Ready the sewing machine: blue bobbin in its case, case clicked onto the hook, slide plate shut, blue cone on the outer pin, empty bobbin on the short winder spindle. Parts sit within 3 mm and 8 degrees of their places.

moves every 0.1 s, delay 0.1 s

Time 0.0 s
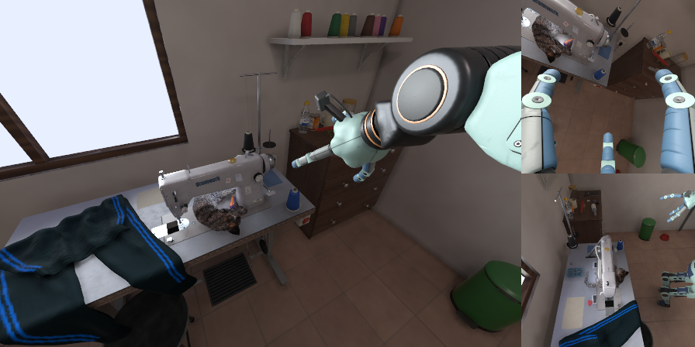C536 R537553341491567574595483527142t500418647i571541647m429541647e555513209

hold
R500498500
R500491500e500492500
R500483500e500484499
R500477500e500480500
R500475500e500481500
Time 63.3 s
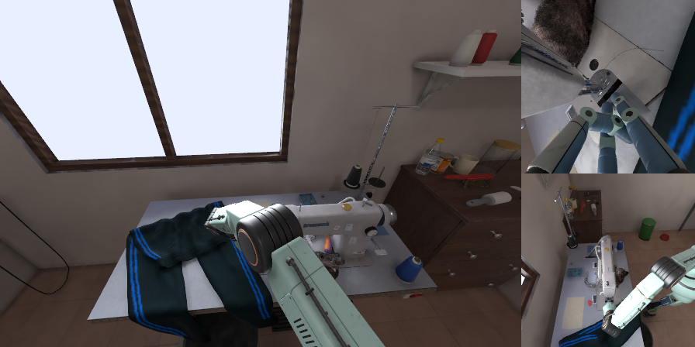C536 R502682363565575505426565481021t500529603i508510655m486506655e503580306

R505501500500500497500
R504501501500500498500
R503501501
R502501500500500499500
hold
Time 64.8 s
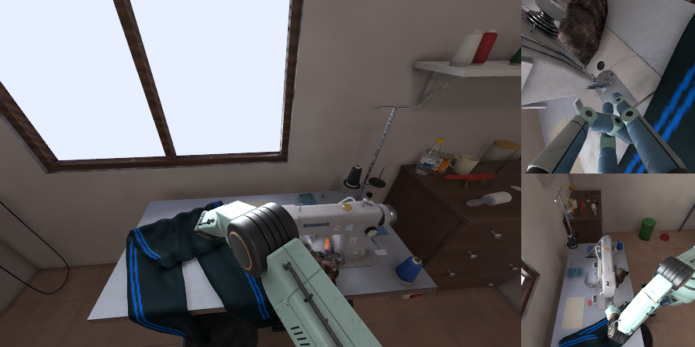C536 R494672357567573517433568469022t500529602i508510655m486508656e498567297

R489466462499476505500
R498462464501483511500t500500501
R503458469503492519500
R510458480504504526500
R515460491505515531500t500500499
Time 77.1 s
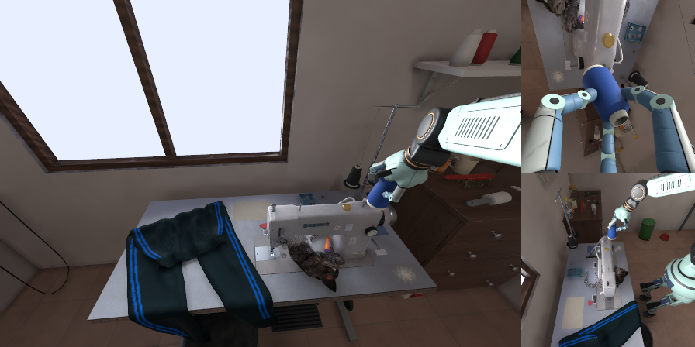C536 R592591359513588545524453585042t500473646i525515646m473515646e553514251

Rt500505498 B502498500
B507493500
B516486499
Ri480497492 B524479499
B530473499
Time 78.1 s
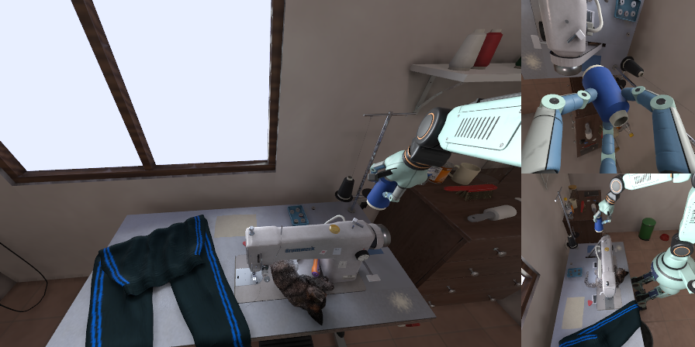C536 R592591358513588545524453585042t500473646i525516646m473516646e551514249

Rm521496492 B523480500
B517486500
B508493500
hold
hold
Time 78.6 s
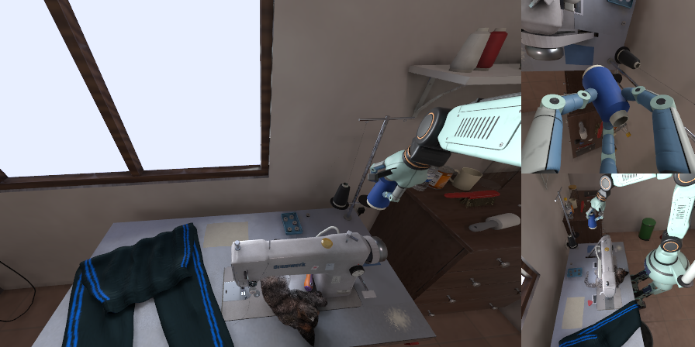C536 R592591358513588545524453585042t500473646i525516646m473516646e553514251

hold
hold
hold
hold
hold
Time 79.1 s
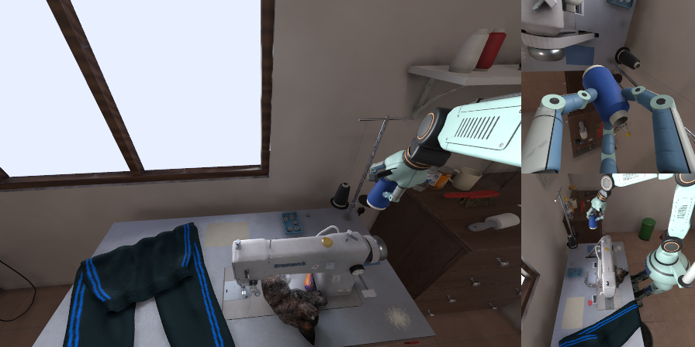C536 R592591359513588545524453585042t500473646i525516646m473516646e553514251

hold
R502500502
R509501509498499500500
R519502518496499499500i481495492
R529504528495498499500
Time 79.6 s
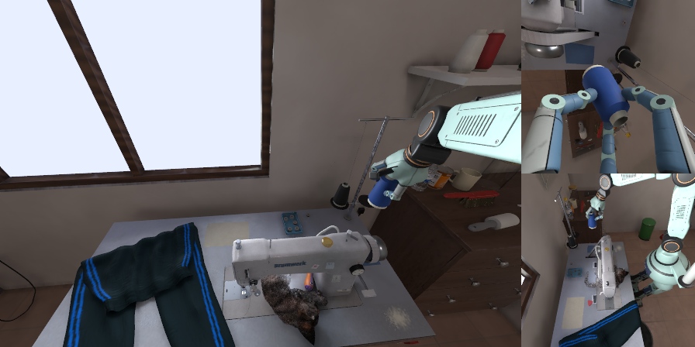C536 R596591363513590543523455586042t500473646i525516646m473516646e556515258

R534505533495497499500t500503499
R536507534496497499500
R537509534498498499500
R535512534500498500500
R535515533502497501500
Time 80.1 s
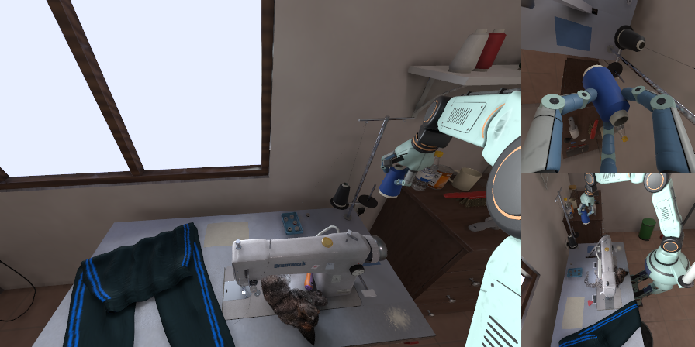C536 R613595379512592537519461590042t500473646i526515646m473516646e566525276

R535518533504497501500
R534519531505498501500m521495492
R526515524504499501500
R518510516503499500500
R511506510503499500500
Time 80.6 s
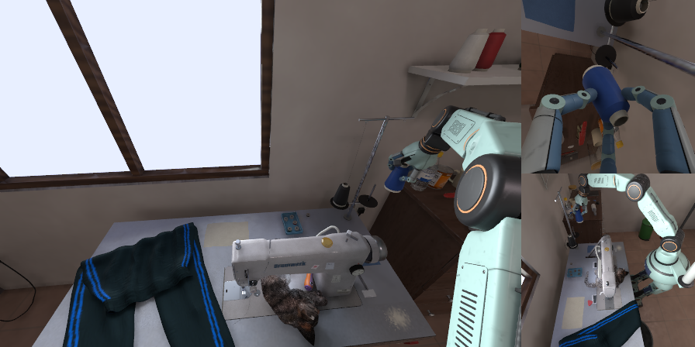C536 R630604395508591542517458589042t500473646i526515646m473516646e581542292

R506503506
R503501503
hold
hold
hold
hold
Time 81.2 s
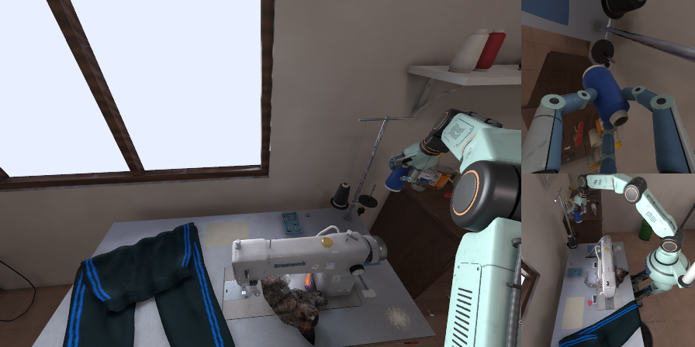C536 R632606397508590544516456588042t500473646i526515646m473516646e584546295

R496501509
R491503519
R486505528
R485507532
R488517525
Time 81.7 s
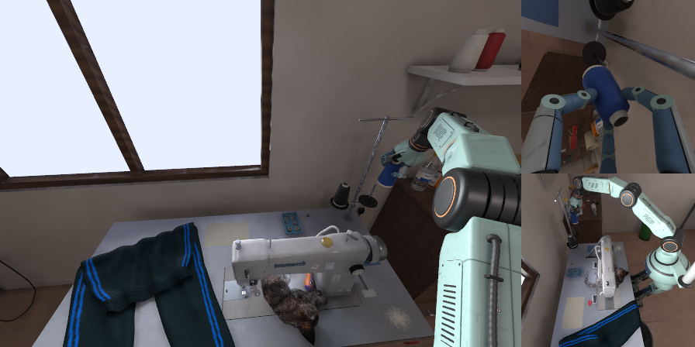C536 R627608408508590543516456588042t500473646i526515646m473516646e584557303

R493528515
R496534507
R499537502
R500538500
R500537499
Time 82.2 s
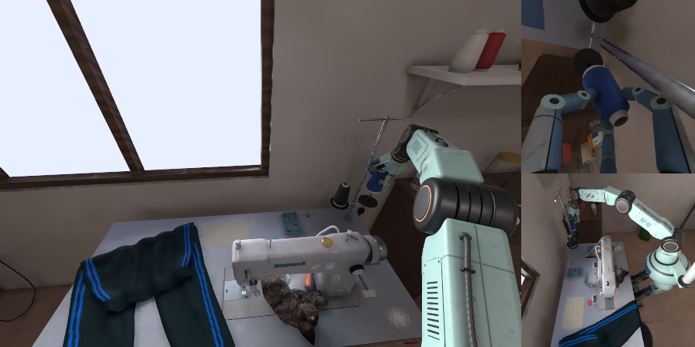C536 R625624413508590544516456588042t500473646i526515646m473516646e584562307

R500529499
R500519499
R500509499
hold
R500499500
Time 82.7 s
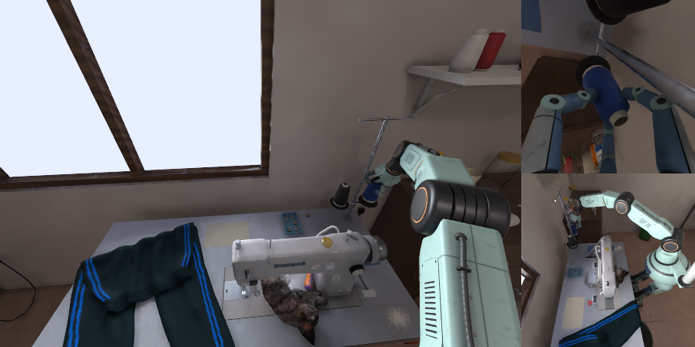C536 R625636412508590544516456588042t500473646i526515646m473516646e584564308

hold
R500500500
R500503500
R500507500
R499507500
R499505500
R500503499
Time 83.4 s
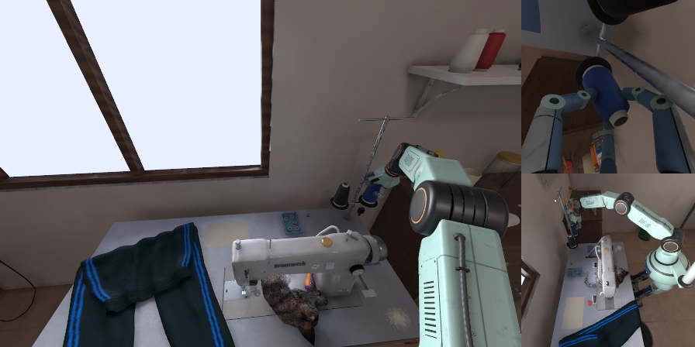C536 R625638412508590544516456588042t500473646i526515646m473516646e584565308

R500502499
R500501500
hold
hold
hold
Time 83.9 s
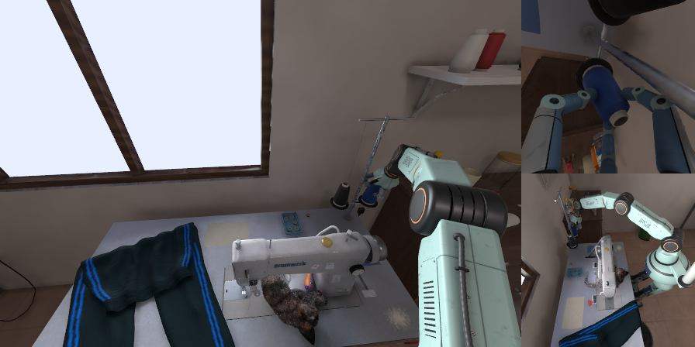C536 R625639412508590544516456588042t500473646i526515646m473516646e584565308

R500500500
R500501500
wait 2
Rt500502499i486495495m515495494
Rt500501500i495499499m506499499
R500500500t500499500i501501500m499501500
Rt500497500i503502500m498502500
Rt500495500i504503500m496503500
R500499500t500488501i509505500m491505500
R500497500i507504500m493504500
R500493500m496502500
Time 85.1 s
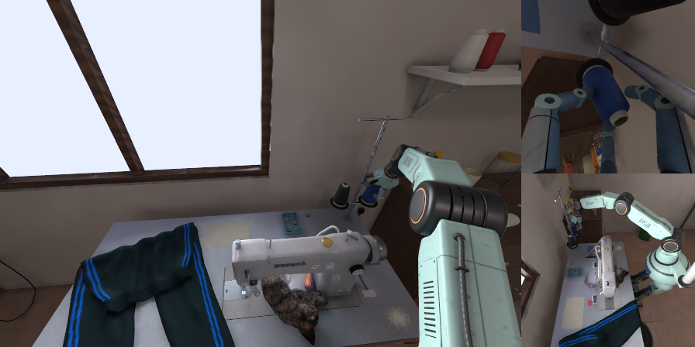C536 R625639412508590544516456588058t500465646i532519646m467520647e584565308

R500485499t500497500m499500500
R500476497t500498500
R501468492
R502465485
R504470473
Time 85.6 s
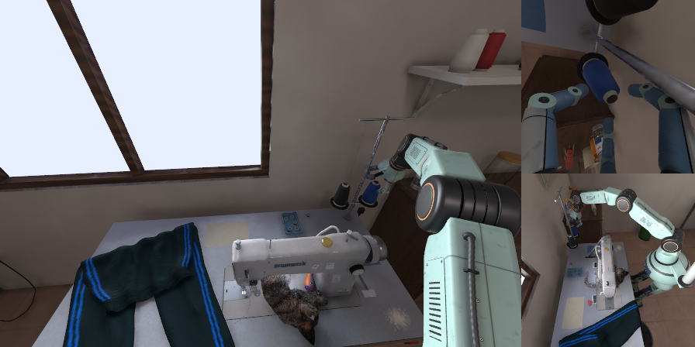C536 R625627410508590544516455588066t500459647i535521646m464521646e583560305

R505480465
R505488466
R505492473
R503496486
hold
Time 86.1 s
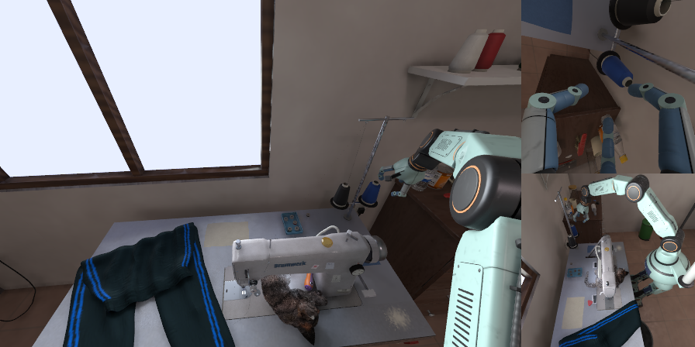C536 R628618394508589544516455588066t500459647i535521646m464521646e581543294

hold
hold
hold
hold
R488498492499501500500t500512500i490494500m510494500
R475495484499502499500
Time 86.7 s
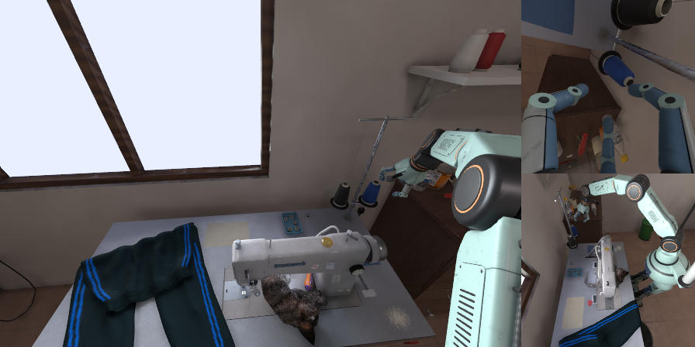C536 R628618394508590544516456588066t500459647i535521646m464521646e581542293

R464492479499504499500t500512500i490494500m510494500
R455493478499504500500t500512500i490494500m510494500
R450495482500504500500t500512500i490494500m510494500
R449498489501503501500t500512500i490494500m510494500
R448502498503502502500t500505500i494496500m505497500
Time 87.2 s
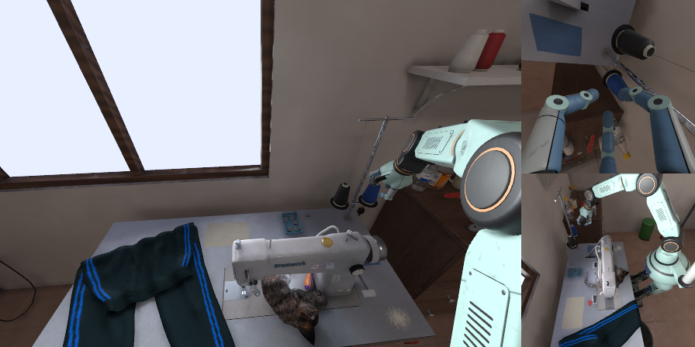C536 R607615384511590543521456587032t500478647i521513647m478512647e567529282

R448505506504501503500t500503500i496497500m505497500
R449508513505500504500t500502499i498499499m503498499
R450509517506500504500t500508497i492495496m509495496
R451511518505500505500t500502499i497498499m503498499
R451514518503500505500t500505498i493496497m507496497
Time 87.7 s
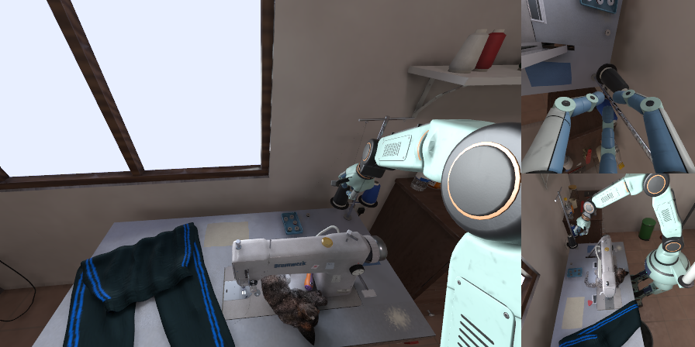C536 R576619389507586551526449582010t500488645i512507645m489506645e557527281

R453519518500501504500t500497502i504502502m497502502
R456523517496501503500t500497502i503502502m497502502
R459529516491502503500
R462534516487503503500
R465537516484504503500t500499500
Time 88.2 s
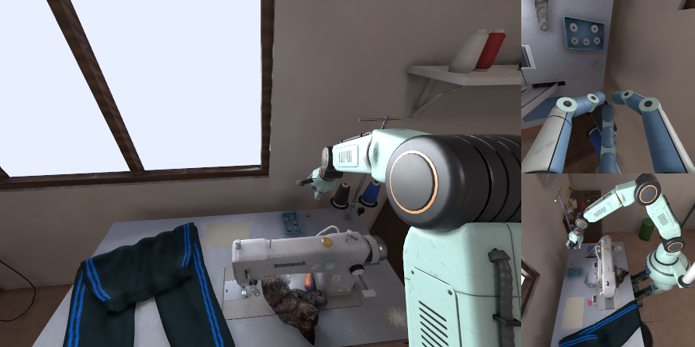C536 R553630397503589545531456584013t500486647i513507646m488507646e551534291

R467539515482504503500
R467541515481504503500
R469541514481504502500
R473544512484504502500
R479545510488503502500
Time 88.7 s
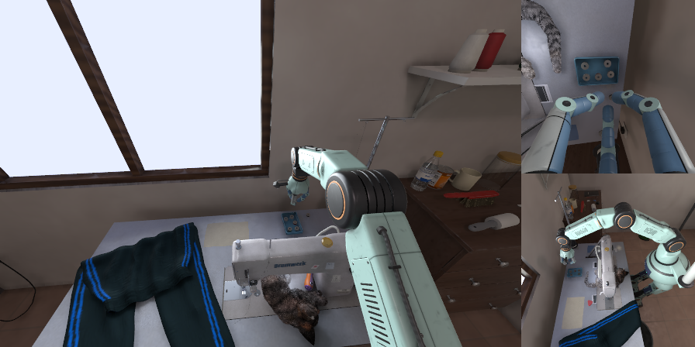C536 R535652404501599512539488591014t500485647i513508646m487507647e543564314

R488537506494501501500
R496528503498501500500
R500517501
R500511500
R500505501
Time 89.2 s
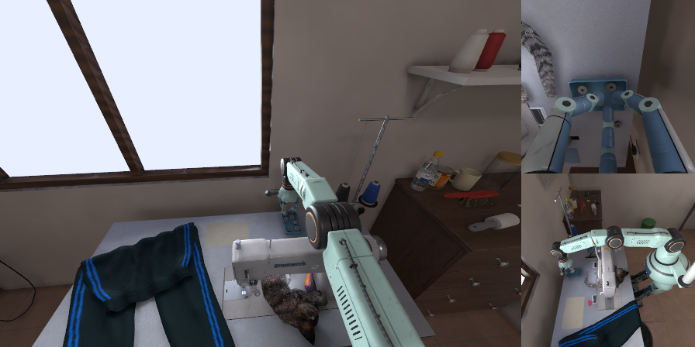C536 R529670406500600500543500590014t500485647i513508646m487507647e540591322

R500501501
hold
hold
R502510504
R503520507
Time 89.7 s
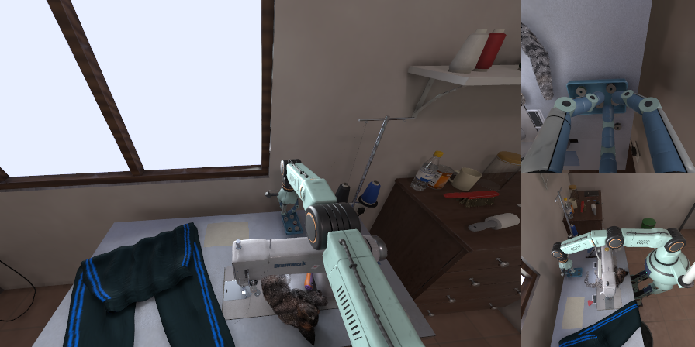C536 R529671406500600500543500590014t500485647i513508646m487507647e540591322

R503524505
R501520502
R500514500
R500509500
R500504500
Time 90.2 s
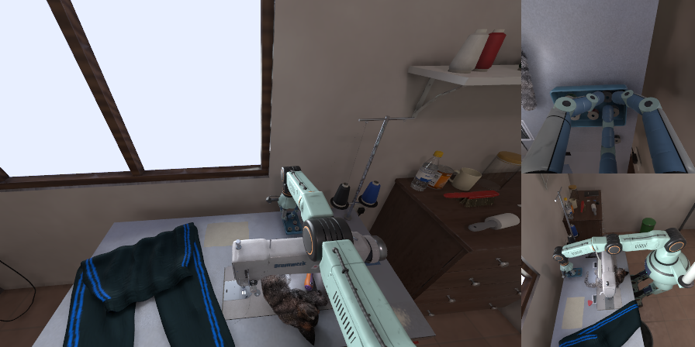C536 R530682408500600500543500590014t500485647i513508646m487507647e540606323

hold
hold
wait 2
Rt500505500i496498500m504498500
hold
Rt500505500m505497500
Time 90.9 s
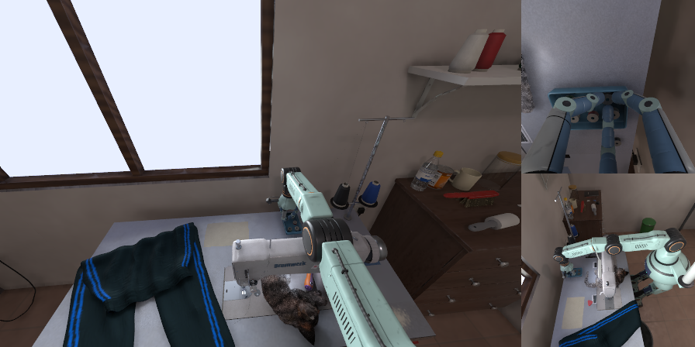C536 R530682408500600500543500590013t500486647i513507646m487507647e540606323

Rt500505500i501500500m499500500
Rt500505500
Rt500501499i498499499m502499499
Rt500510494i484491491m517490491
Rt500519486i472484479m529483478
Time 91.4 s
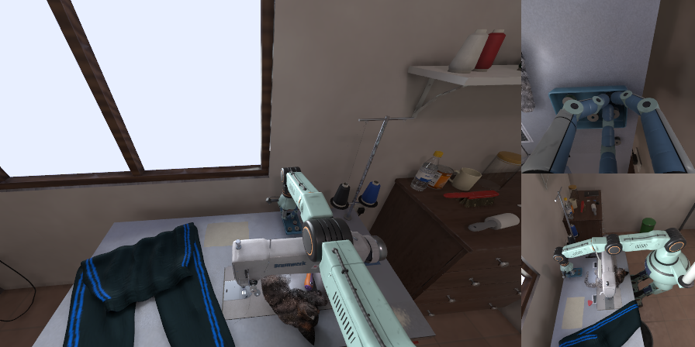C536 R530682408500600500543500590006t500493646i512507647m489507647e540606323

Rt500527480i464480468m536479467
R500498500
R500493500
R500483500
R500473499
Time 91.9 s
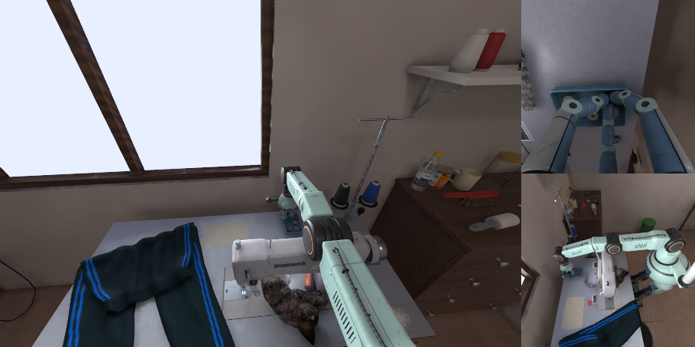C536 R530681408500600500543500590005t500492646i512505647m491506647e540604323

R500461498503498500500
R501454497506497500500
R502449494509496500500
R503452492511495500500
R504451491514495500500
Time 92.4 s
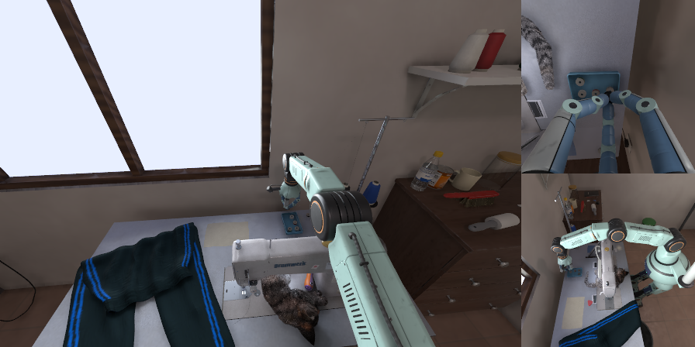C536 R530659407500600509539492592005t500492646i512505647m491506647e541575318

R504452490515494499500
R504452490515494499500
R504452490515494500500
R506454489514493500500
R508455486512493499500
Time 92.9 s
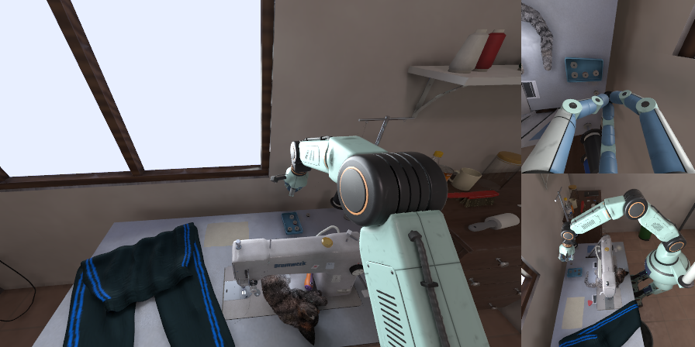C536 R532632403498593537529465589005t500492646i512505647m491506647e544543299

R511459478507494499500
R515465471502495499500
R519476465496496498500
R521486461490496498500
R522491459486497498500
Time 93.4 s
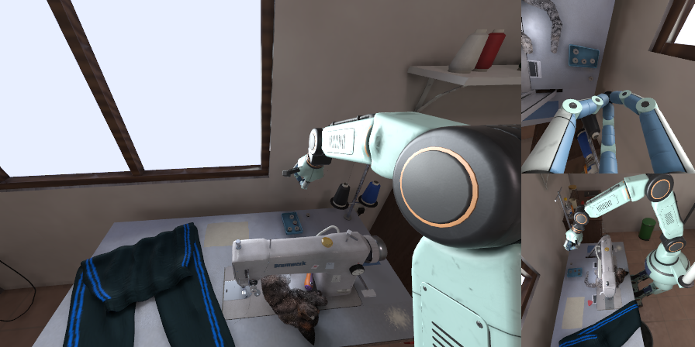C536 R539612390495589546518455588005t500492646i512505647m491506647e548526280

R523494458485498498500
R524496457484498498500
R523497458484498498500
R523497458484498497500
R522496460484498497500
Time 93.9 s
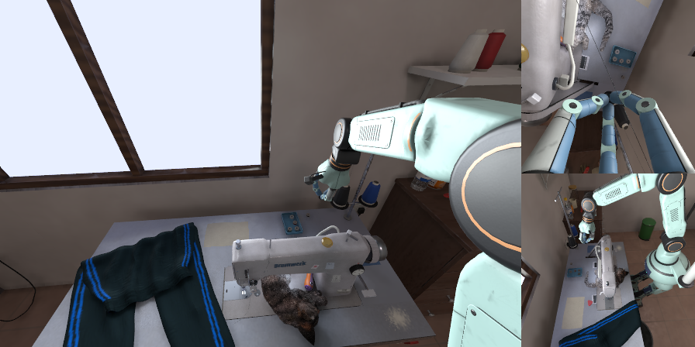C536 R552608366497598522512479597005t500492646i512505647m491506647e551520270

R518498467486499498500
R513499477490499499500
R508499486494499499500
R505499491496500499500
R503500496
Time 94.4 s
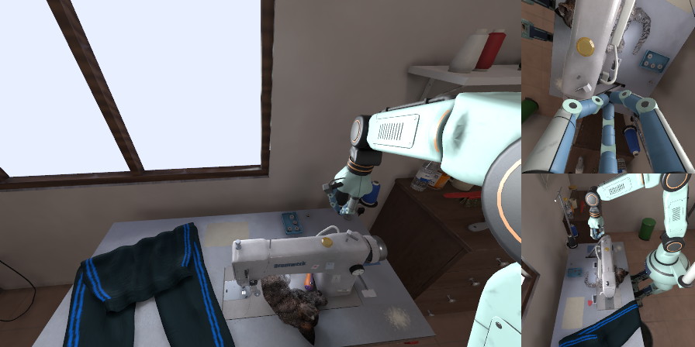C536 R561607349500600502509498600005t500492646i512505647m491506647e553518266

hold
R500500500499500500500
hold
hold
R502504492
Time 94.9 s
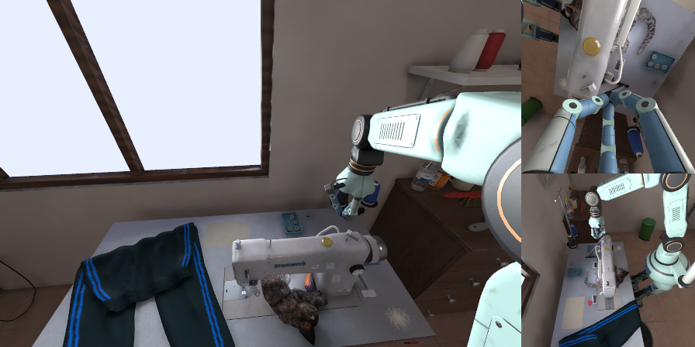C536 R561607349500600500509500600005t500492646i512505647m491506647e553519266

R505508483
R507512475
R507515474
R505514481
R502510491
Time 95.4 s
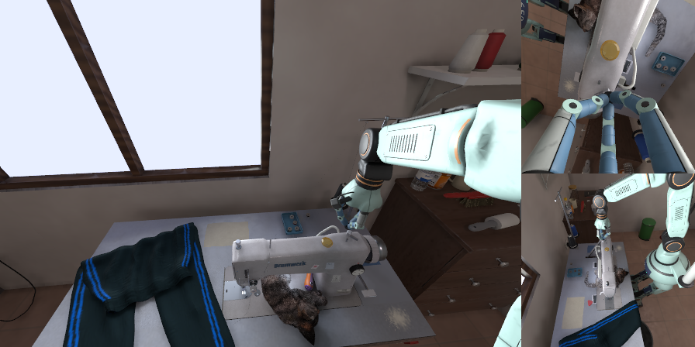C536 R564612339500600500509500600005t500492646i512505647m491506647e553516260

R500505497
hold
R500500500
hold
R500500500
R497502497502500496500
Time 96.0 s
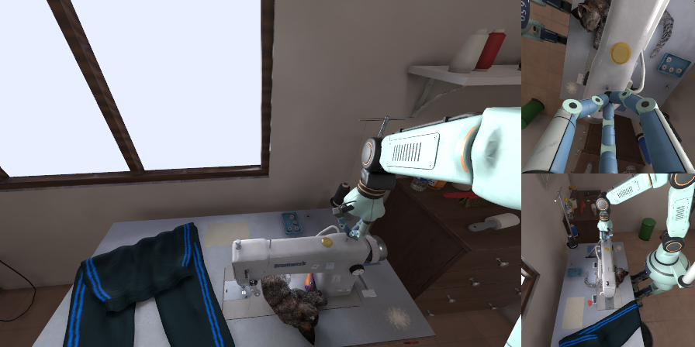C536 R565615337500600500509500600005t500492646i512505647m491506647e552516259

R494503494504500493500
R492504494504500491500
R493504496504500490500
R495504498504500492500
R497504499503500494500
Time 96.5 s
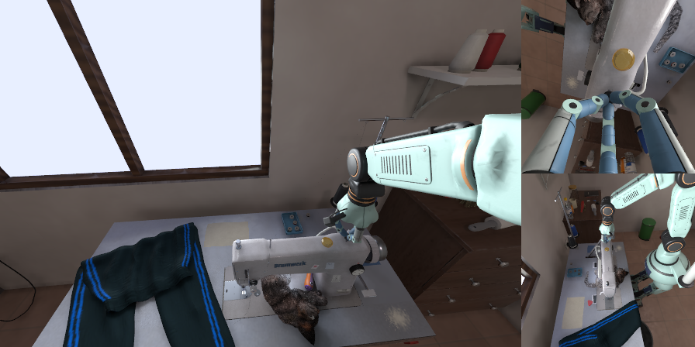C536 R562617335513599506509493599005t500492646i512505647m491506647e551514254

R499504499502500496500
R500503500
R501502501
R502502501
R503502501
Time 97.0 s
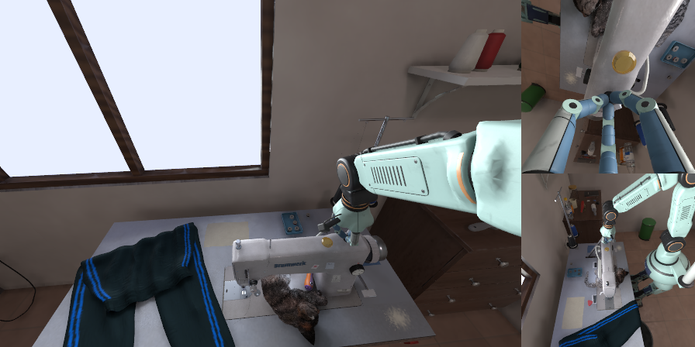C536 R562618335519598509508489599005t500492646i512505647m491506647e550514253

R503502501499500501500
R504501502497500505500
R505501502495500510500
R505501502494500512500
R505501502495500511500
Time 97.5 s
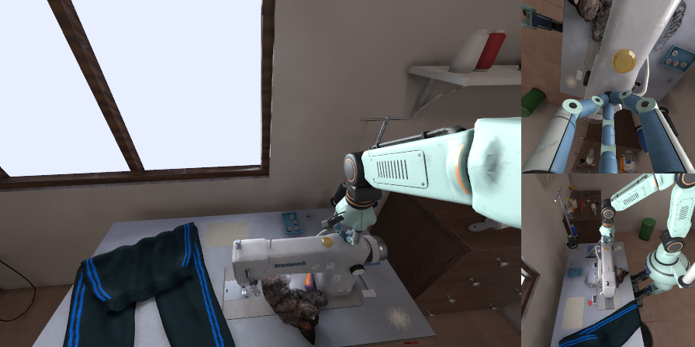C536 R563618335511599505509494599005t500492646i512505647m491506647e551515255

R503501501497500507500
hold
hold
hold
R501503500
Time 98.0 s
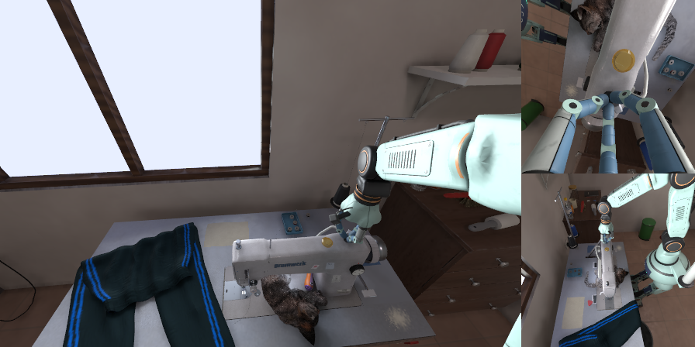C536 R563619335500600500509500600005t500492646i512505647m491506647e552516259

R501505500
R500505500
R500504500
hold
hold
Rt500524482i467483471m532481471
